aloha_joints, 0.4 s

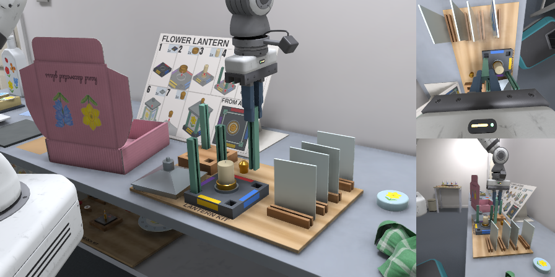R joints 42 35 103 0 42 79, 456 -360 189, 0 0 -100, -86 51 0, 15. Torso joints 518. Base. Camera -460 -426 488, 92 16 -35, 15 -99 -6
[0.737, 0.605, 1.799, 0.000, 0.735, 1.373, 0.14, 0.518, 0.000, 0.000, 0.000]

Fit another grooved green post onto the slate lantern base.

[0.753, 0.641, 1.818, -0.005, 0.681, 1.362, 0.00, 0.518, 0.000, 0.000, 0.000]
